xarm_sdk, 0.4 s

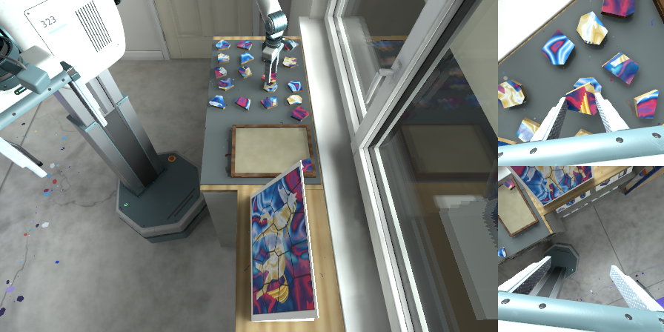R 457 -250 561, 0 0 -100, 0 -100 0, 128. L 395 585 67, 0 -1 -100, 15 -99 1, 60. Base. Camera 905 -301 1004, -29 40 -87, 81 58 0
right.set_servo_cartesian([457.4, -250.4, 561.3, 180.0, 0.1, 0.0])
right.set_gripper_position(850)
left.set_servo_cartesian([394.5, 584.8, 66.6, 179.6, 0.3, 8.8])
left.set_gripper_position(399)
base.move(0.0, 0.0, 0.0)

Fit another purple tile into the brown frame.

right.set_servo_cartesian([458.3, -250.2, 561.1, 180.0, 0.1, 0.0])
left.set_servo_cartesian([508.1, 494.1, 76.9, 179.8, -0.2, -12.6])
left.set_gripper_position(334)
